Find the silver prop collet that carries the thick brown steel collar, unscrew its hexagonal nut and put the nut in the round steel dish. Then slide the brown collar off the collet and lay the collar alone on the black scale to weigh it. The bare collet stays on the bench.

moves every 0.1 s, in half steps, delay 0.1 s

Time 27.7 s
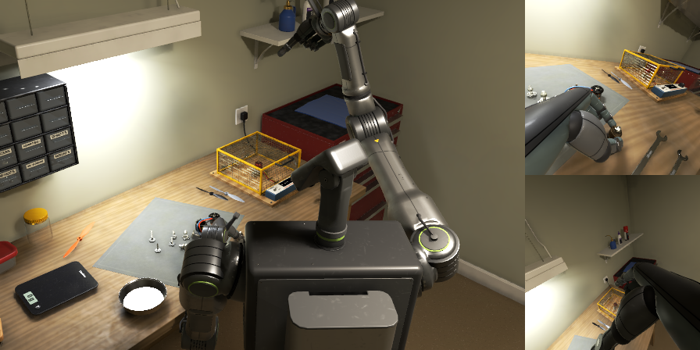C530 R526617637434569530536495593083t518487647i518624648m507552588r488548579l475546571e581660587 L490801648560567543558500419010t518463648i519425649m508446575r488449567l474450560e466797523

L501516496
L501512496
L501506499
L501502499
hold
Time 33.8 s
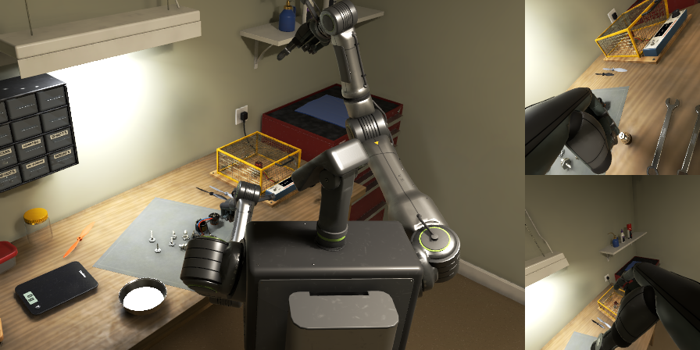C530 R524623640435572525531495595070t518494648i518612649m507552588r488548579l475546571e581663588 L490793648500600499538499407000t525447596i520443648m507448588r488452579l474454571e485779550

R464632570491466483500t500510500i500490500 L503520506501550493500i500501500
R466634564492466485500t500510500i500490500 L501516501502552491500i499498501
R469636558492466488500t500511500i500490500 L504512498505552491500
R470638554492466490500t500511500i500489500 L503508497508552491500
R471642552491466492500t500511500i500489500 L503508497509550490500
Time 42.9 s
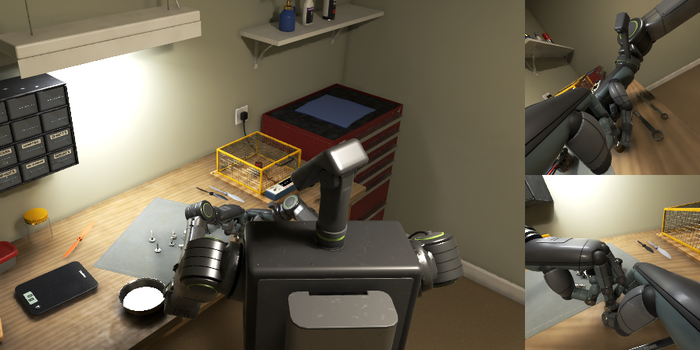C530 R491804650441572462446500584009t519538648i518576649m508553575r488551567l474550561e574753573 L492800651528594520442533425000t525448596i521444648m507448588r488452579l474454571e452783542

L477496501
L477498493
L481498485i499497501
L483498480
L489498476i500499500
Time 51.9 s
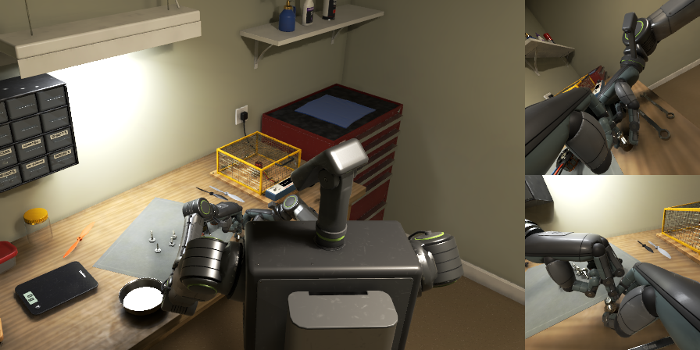C530 R491804650441572462446500584010t518537647i518575649m508553575r488551567l474550561e574753573 L489798652528594520442533425000t525447596i520441649m507448588r488452579l474454571e450781544

L485498478
L493498475
L500498473
L507496474
L513498477
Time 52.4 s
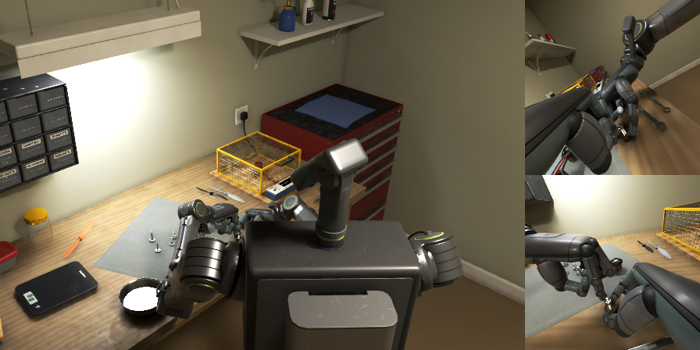C530 R491804649441572462446500584010t518537647i518575649m508553575r488551567l474550561e574753573 L486798649528594521442533426000t525448596i521446647m507448588r488452579l474454571e447782541

L519498482
L524498489
L527496494i500498501
L527496503
L524496509
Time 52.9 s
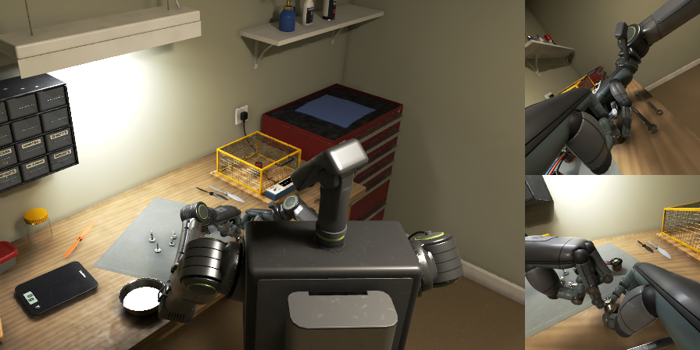C530 R491804650441572462446500584010t518537647i518575649m508553575r488551567l474550561e574753573 L489798646528594520442533425000t525448596i521446647m507448588r488452579l474454571e449785539

L519496517i499497501
L512498522
L505498524i499497501
L497498521
L490496520
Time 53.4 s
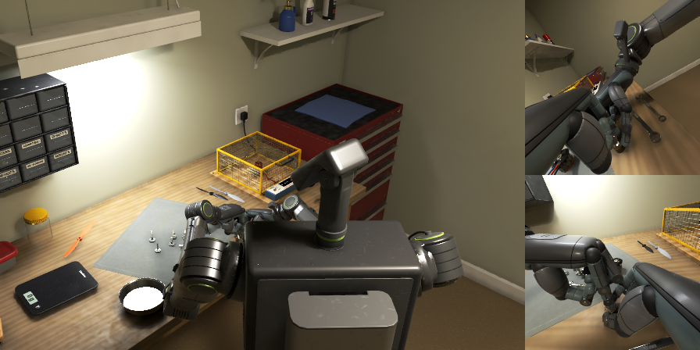C530 R491804650441572462446500584009t518537647i518575649m508553575r488551567l474550561e574753573 L492798649528594520442533425000t525447596i520442648m507448588r488452579l474454571e452783541

L487496515
Li500501500
Li500502499
hold
L501498499i500502499
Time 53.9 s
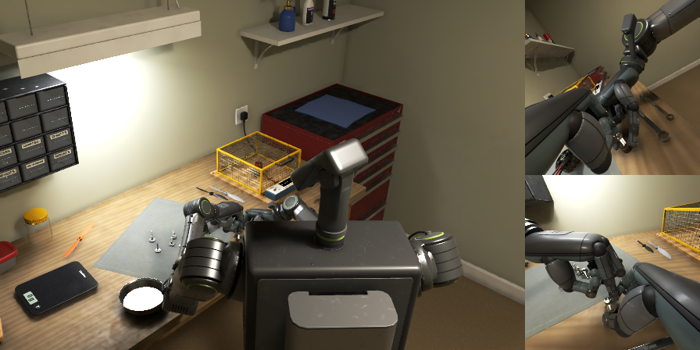C530 R491804650441572462446500584010t518537647i518575649m508553575r488551567l474550561e574753573 L490798652528594520442533426000t525447596i520441649m507448588r488452579l474454571e451781544

Li499498501
hold
Li500499500
L499498499i501504499
L490498499
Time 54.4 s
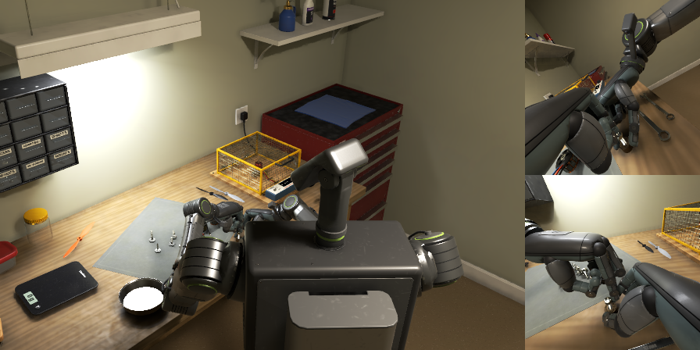C530 R491804650441572462446500584010t518537647i518575649m508553575r488551567l474550561e574753573 L490798652528594520442533425000t525447596i520441649m507448588r488452579l474454571e451781544

L484498497i500502499
L478498491i500502499
L481498485
L485498478i500498501
L492496476i500498501
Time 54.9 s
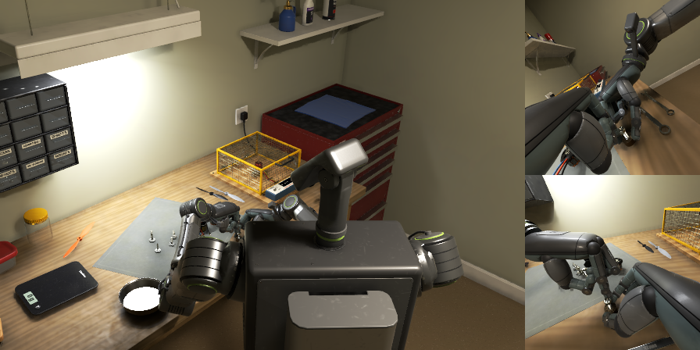C530 R491804649441572462446500584010t518537647i518575649m508553575r488551567l474550561e574753573 L487798651528594520442533425000t525448596i521445648m507448588r488452579l474454571e448781543

L499496475
L507496474
L514498475i499499500
L520498481
L525498487i499499500
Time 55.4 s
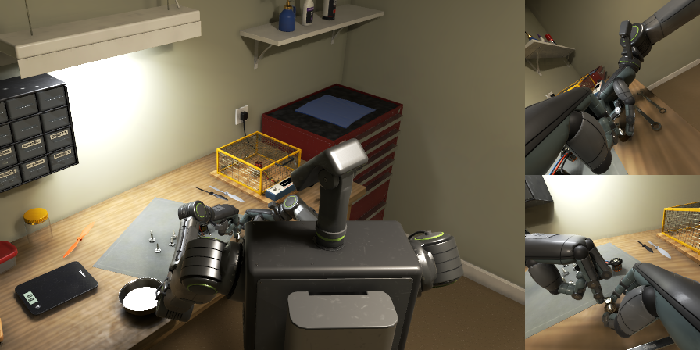C530 R491804650441572462446500584010t518537647i518575649m508553575r488551567l474550561e574753573 L487798646528594520442533425000t525447596i521444648m507448588r488452579l474454571e447783539

L527498497i500501500
L527498503
L525498512i500501500
L519496517i499497501
L512496522i499496501
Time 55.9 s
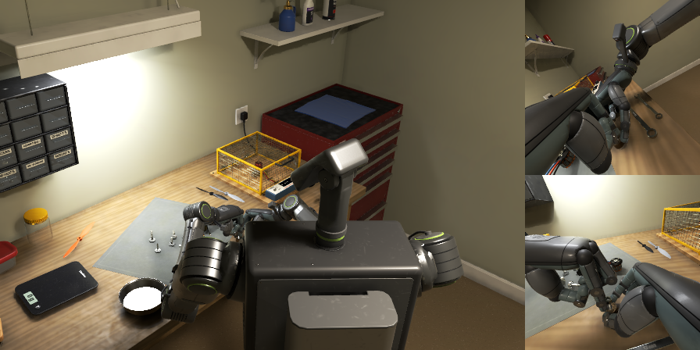C530 R491804650441572462446500584010t518537647i518575649m508553575r488551567l474550561e574753573 L491798647528594520442533425000t525447596i521445647m507448588r488452579l474454571e450785539

L504496522
L497498521i499497501
L490498520i499496501
L484498515
L479498508
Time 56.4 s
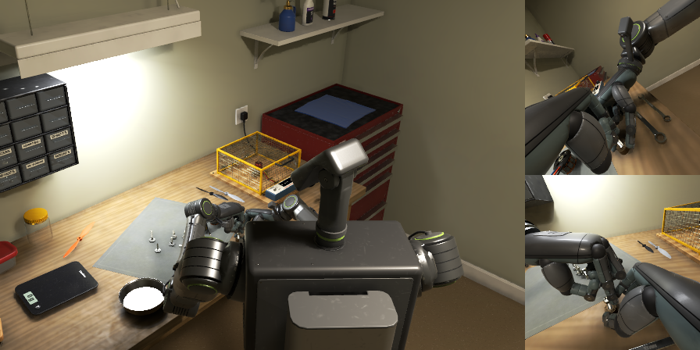C530 R491804649441572462446500584010t518537647i518575649m508553575r488551567l474550561e574753573 L491798651528594520442533426000t525447596i520442648m507448588r488452579l474454571e452782543

L477498501i499497501
L476498494
L480496487i499498501
L485496481i500501500
L492496476
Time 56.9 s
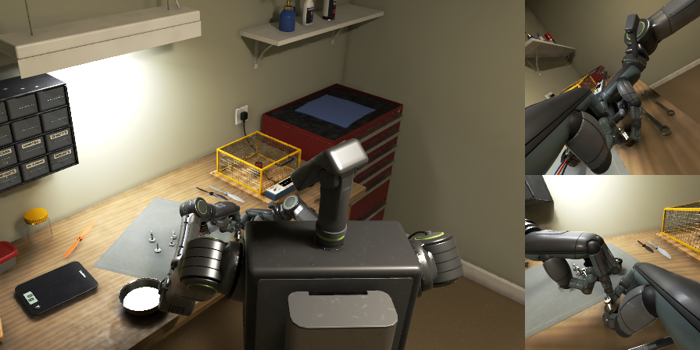C530 R491804650441572462446500584010t518537647i518575649m508553575r488551567l474550561e574753573 L487798651528594520442533425000t525447596i520440649m507448588r488452579l474454571e448781543

L499498472i500502499
L507498474i500503499
L514498475
L520498481i500498501
L525498487
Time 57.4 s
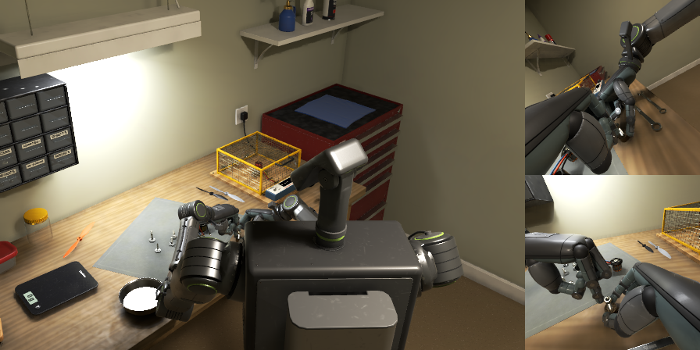C530 R491804649441572462446500584010t518537647i518575649m508553575r488551567l474550561e574753573 L487797647528594520442533425000t525447596i521445648m507448588r488452579l474454571e447783539

L525496496
L527496503
L525496512
L521498516
L512498522i499499500
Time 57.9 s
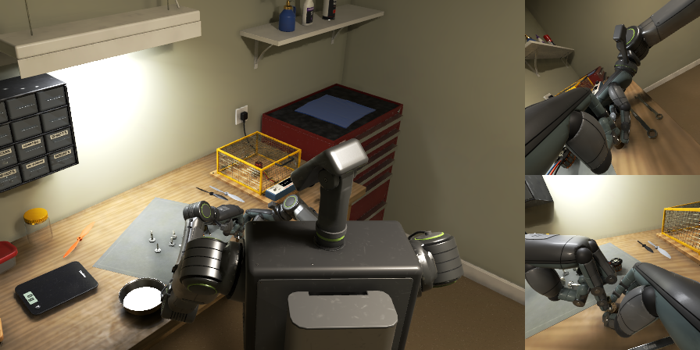C530 R491804650441572462446500584010t518537647i518575649m508553575r488551567l474550561e574753573 L491797647528594520442533425000t525447596i521444648m507448588r488452579l474454571e450785539

L504498522
L495498523i499500500
L490496520
L484496515i500501500
L479496508i500501500
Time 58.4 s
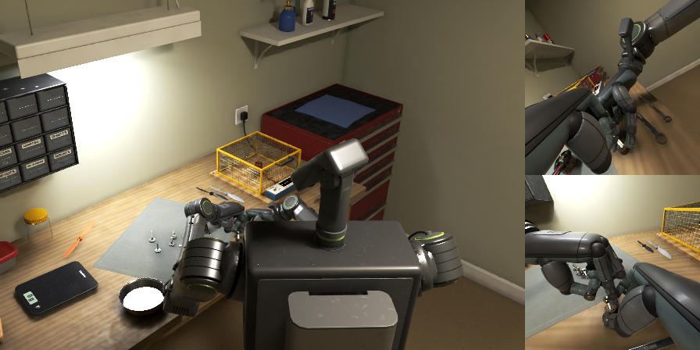C530 R491804650441572462446500584010t518537647i518575649m508553575r488551567l474550561e574753573 L491797651528594520442533426000t525447596i520442649m507448588r488452579l474454571e451782543

L477498501
Rt499512497i502487496 L477498493
L481498485
L485498481i500502499
L491498481
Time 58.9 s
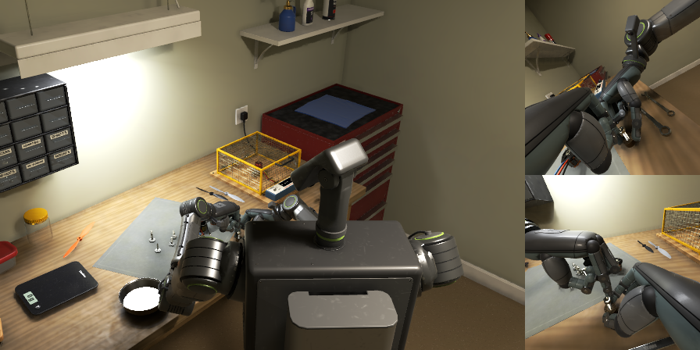C530 R491804650441572462446500584010t517536648i518575648m508553575r488551567l474550561e574753573 L487797651528594520442533425000t525447596i520442648m507448588r488452579l474454571e448781543

L495498485
Li499498501
hold
Li500499500
Li500501500
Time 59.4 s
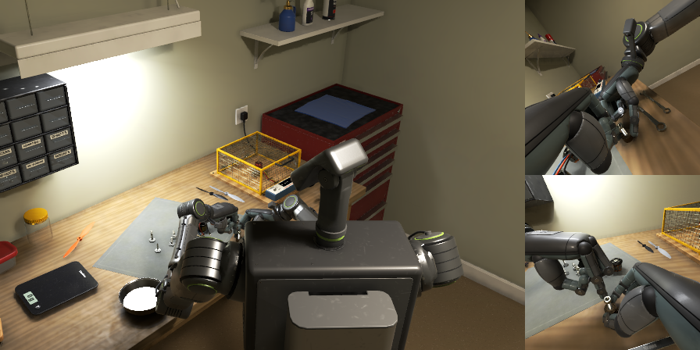C530 R491804650441572462446500584010t517536648i518575648m508553575r488551567l474550561e574753573 L485797649528594520442533426000t525447596i520442649m507448588r488452579l474454571e447782541

Li500502499
Li500499501
L500492497i500500501
L497486492i500501500
L495470490499502501500
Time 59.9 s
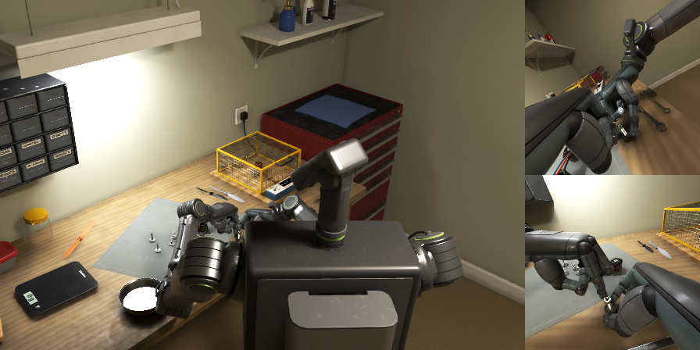C530 R491804650441572462446500584010t517536648i518575648m508553575r488551567l474550561e574753573 L485797649528594520442533425000t525447596i520442649m507448588r488452579l474454571e447782541

L494452489500506503500i500501500
L495442490499516507500i500499500
L495440490498526511500
Rt501513497i502488497 L497446489497536516500
L497454489495542517500
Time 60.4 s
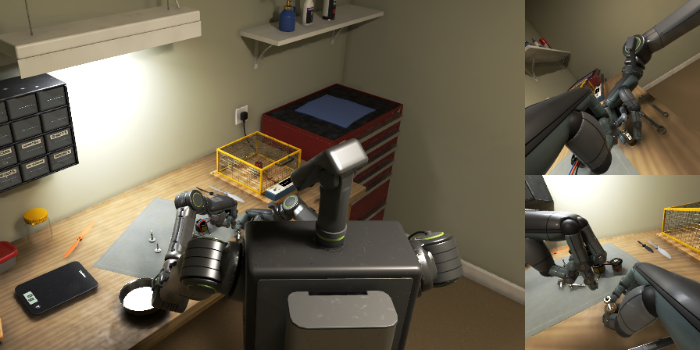C530 R491804650441572462446500584010t517537648i518575648m508553575r488551567l474550561e574753573 L484789647526595518435531430000t525448596i521445647m507448588r488452579l474454571e443779544

L497460489495544517500i500498501
L497464489495544517500
L498472490495544517500
L500478492497544519500
L503484494497538516500
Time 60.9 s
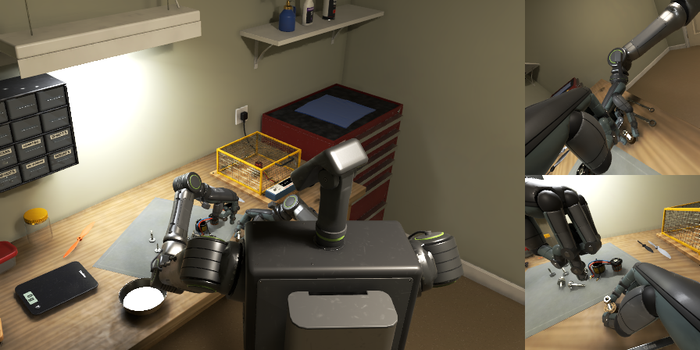C530 R491804650441572462446500584010t518537648i519575649m508553575r488551567l474550561e574753573 L483782645518598509415520451000t525447596i521444648m507448588r488452579l474454571e442769553

L501490496
hold
hold
hold
hold
